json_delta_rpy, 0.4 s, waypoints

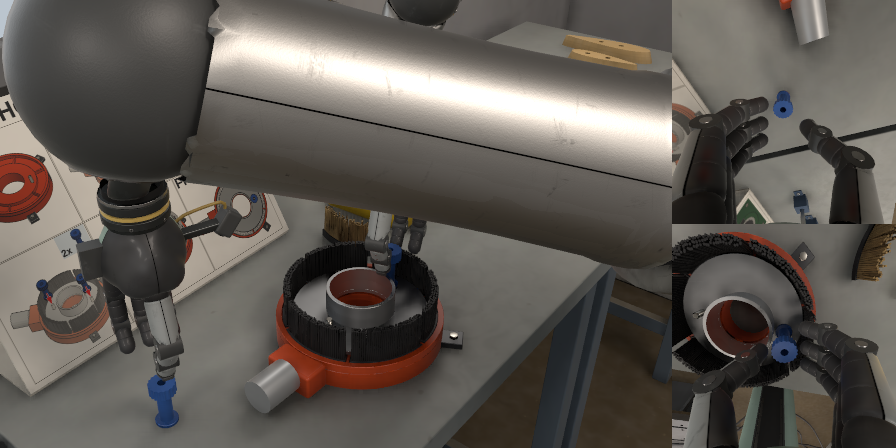R 426 -27 91, 0 -1 -100, 13 -99 1, 34, tips 0 -27 145, 23 24 147, 0 25 146, -23 25 146. L 546 248 100, 1 0 -100, -84 55 -1, 34, tips 0 26 145, 23 -25 146, 0 -25 147, -23 -25 147. Base. Camera 121 671 593, 40 -75 -53, -88 -48 0

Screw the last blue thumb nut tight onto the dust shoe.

{"right": {"position": {"x": 0.1, "y": -0.7, "z": -0.8}, "rotation": {"roll": 0.4, "pitch": 0.5, "yaw": 51.1}, "grip": 0.28, "thumb": {"thumb_x": 0.0, "thumb_y": -0.2, "thumb_z": -0.4}, "index": {"index_x": 0.0, "index_y": -0.2, "index_z": 0.1}, "middle": {"middle_x": 0.0, "middle_y": 0.1, "middle_z": -0.1}, "ring": {"ring_x": 0.0, "ring_y": -0.6, "ring_z": -0.4}}, "left": {"position": {"x": 0.2, "y": -0.3, "z": 0.1}, "thumb": {"thumb_x": 0.0, "thumb_y": 0.9, "thumb_z": 0.1}, "index": {"index_x": 0.0, "index_y": -0.1, "index_z": -0.1}, "middle": {"middle_x": 0.0, "middle_y": -0.4, "middle_z": 0.1}, "ring": {"ring_x": 0.0, "ring_y": -0.4, "ring_z": 0.1}}, "base": {"forward": -0.1, "left": 0.0, "turn_left": 0.0}}
